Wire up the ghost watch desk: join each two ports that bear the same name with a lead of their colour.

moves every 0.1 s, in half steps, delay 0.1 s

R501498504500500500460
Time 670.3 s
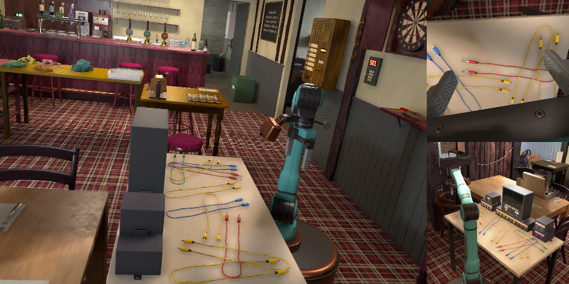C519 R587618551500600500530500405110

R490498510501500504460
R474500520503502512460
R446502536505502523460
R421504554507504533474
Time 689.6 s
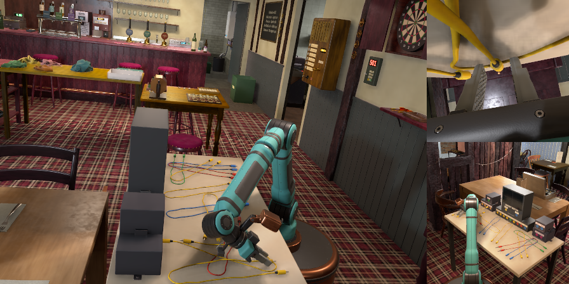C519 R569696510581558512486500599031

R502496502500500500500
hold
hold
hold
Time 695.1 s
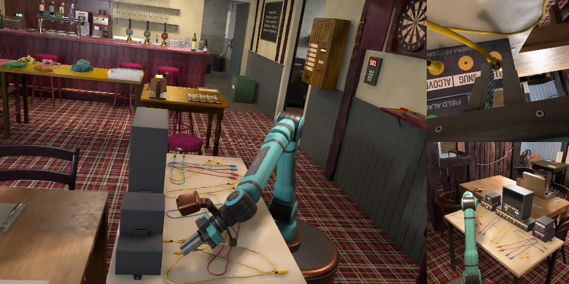C519 R494682491426564479528500404012

R479538498
R487528499499508506500
hold
hold
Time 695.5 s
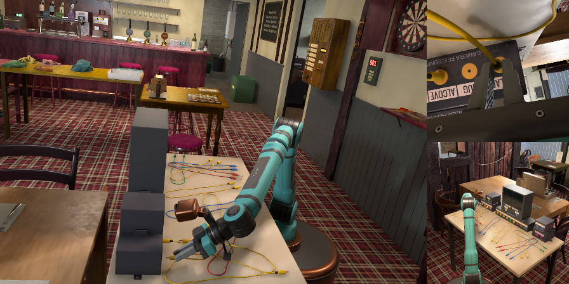C519 R490687490420558487515500401012

hold
hold
R497496503
R490496502
R486496501
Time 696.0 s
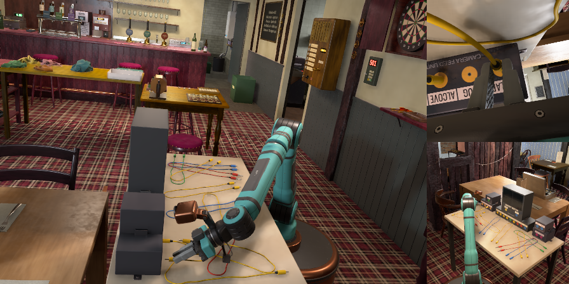C519 R490689490419558488514500401012

R482496500
R479496498
R479496498498502502500
R484496499
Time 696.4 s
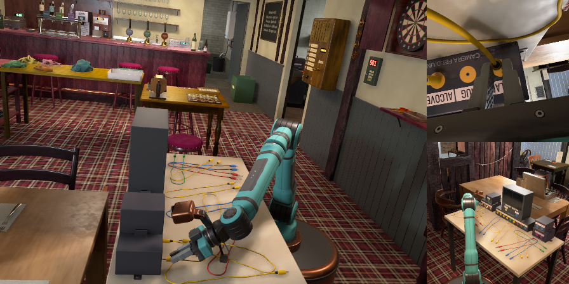C519 R487689490419558488515500401012

hold
hold
hold
R490496500499500504500
R485496499499502506500
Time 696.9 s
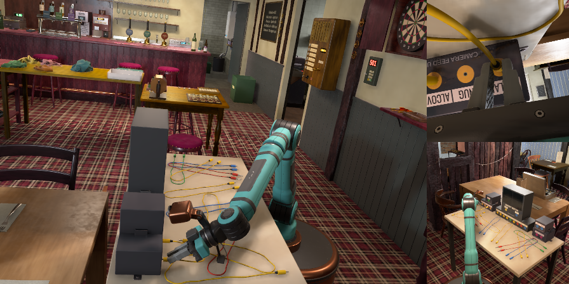C519 R485689490419558489514500401012

R484496499
R485496499
R490496500499500504500
hold
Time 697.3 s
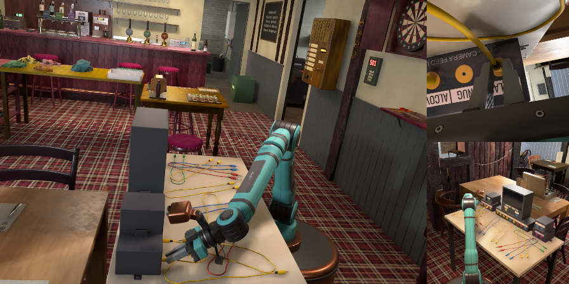C519 R484689489418556490513500401012

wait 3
R498496502498500502500
R507496503500500500500
hold
hold
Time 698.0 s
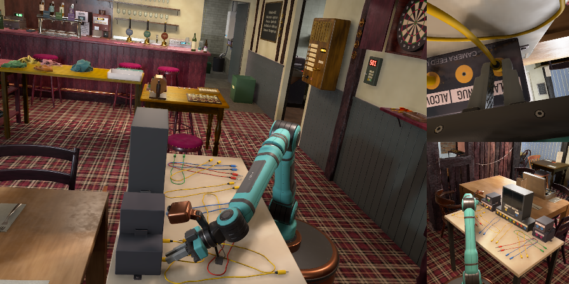C519 R484689489418556490513500401012

hold
hold
R503496503500500500519
hold
hold
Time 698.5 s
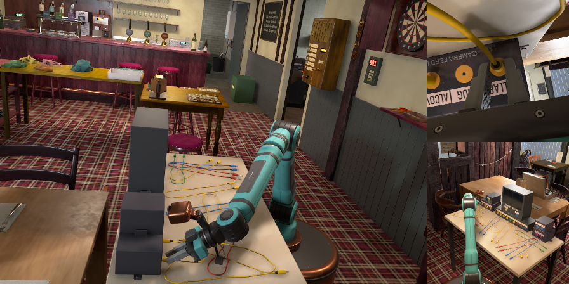C519 R484689489418556490513500401029

R503494503
R514482507500498498500
R530466514501494496500
R547452531501484487500
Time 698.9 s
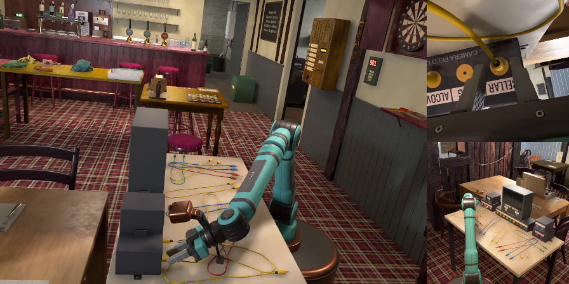C519 R485688490418556489513500401031

R557446547504474481500
R558454561504464479500
R554466572506456478500
R547482576504452483500
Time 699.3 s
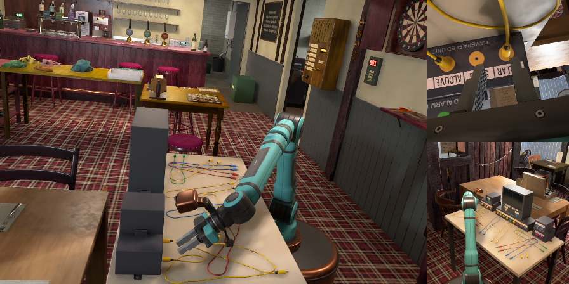C519 R493681496425563480526501403031

R543490579505448485500
R540496579504448489500
R536498582504446491500
R536500582505446493500
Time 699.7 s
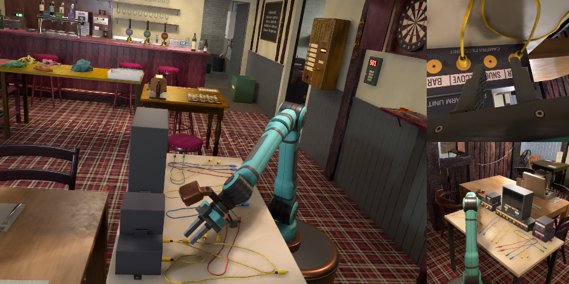C519 R499680507438570464550500414031

R534500583505446493500
R536500580505448493500
R533502579505448495500
R535502578505448495500
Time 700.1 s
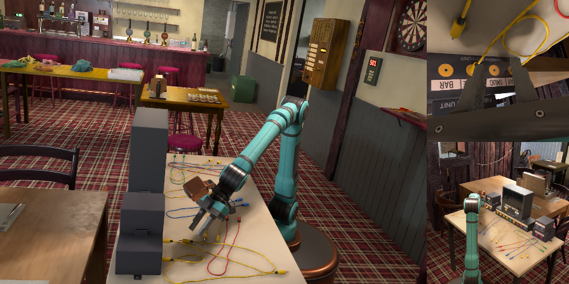C519 R504681518450573452570500428031

R536502580505448495500
R536502580507446494500
R538500580505446497500
R537500578507446496500
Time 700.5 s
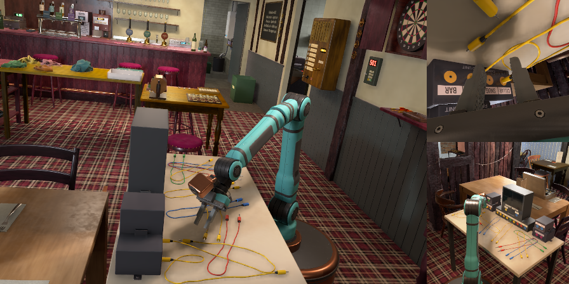C519 R509682531469576443588500452031

R537500576505448497500
R531500567505454497500
R526500554503464497500
R516500535504476499500
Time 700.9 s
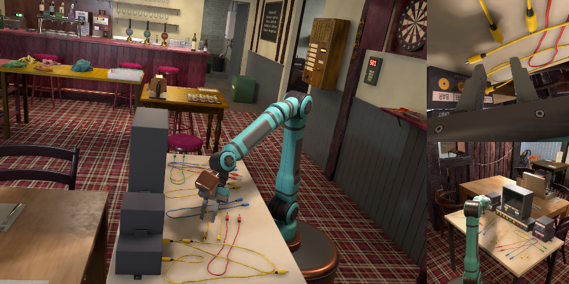C519 R514682542485578439597500476031

R510498520
hold
hold
hold
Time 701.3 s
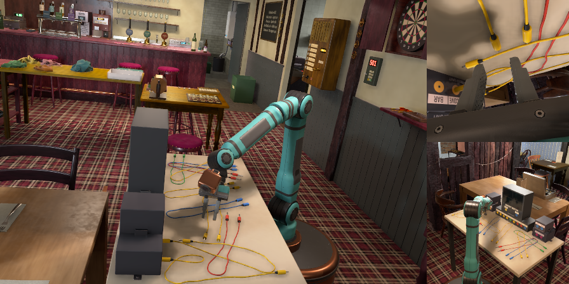C519 R516683545490579439599500484031

hold
R501504496494500499500
R500512490486498501500
R498526480476498503500
R497536474468498505500
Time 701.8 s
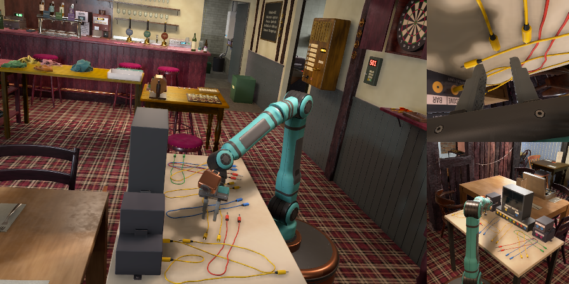C519 R516684544490577437599499484031

R496546472464498506500
R494550473464500506500
R494550481471500506500
R494544491478502505500
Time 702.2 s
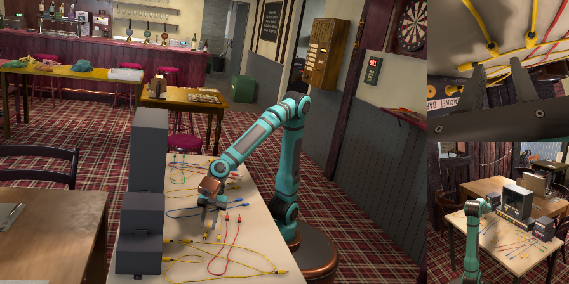C519 R515691540489564424599499485031

R498530498486500503500
hold
hold
hold
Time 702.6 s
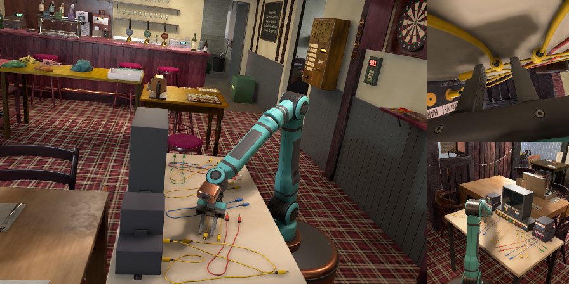C519 R515696539488558420599500485031

hold
hold
R500496502500500500469
hold
hold
